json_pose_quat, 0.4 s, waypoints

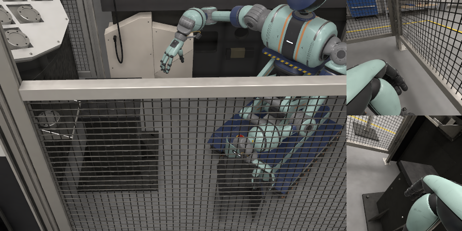R 409 -443 591, 0 -1 -100, 100 0 0, 96, tips 15 -12 123, 21 106 124, 4 106 125, -13 107 122. L 556 234 354, 38 30 -87, 66 -75 3, 44, tips 15 -17 124, 21 -76 125, 4 -76 125, -12 -77 122. Camera 1556 682 1793, -51 -51 -70, -70 72 -1
{"right": {"position": [0.409, -0.443, 0.591], "rotation": [0.001, 0.709, 0.706, -0.003], "gripper": 0.096, "thumb": [0.015, -0.012, 0.123], "index": [0.021, 0.106, 0.124], "middle": [0.004, 0.106, 0.125], "ring": [-0.013, 0.107, 0.122]}, "left": {"position": [0.556, 0.234, 0.354], "rotation": [0.075, -0.905, -0.343, -0.241], "gripper": 0.044, "thumb": [0.015, -0.017, 0.124], "index": [0.021, -0.076, 0.125], "middle": [0.004, -0.076, 0.125], "ring": [-0.012, -0.077, 0.122]}}

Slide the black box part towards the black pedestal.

{"right": {"position": [0.410, -0.443, 0.591], "rotation": [0.001, 0.708, 0.706, -0.002]}, "left": {"position": [0.551, 0.235, 0.340], "rotation": [0.076, -0.898, -0.360, -0.242], "index": [0.021, -0.077, 0.126], "middle": [0.004, -0.077, 0.125]}}
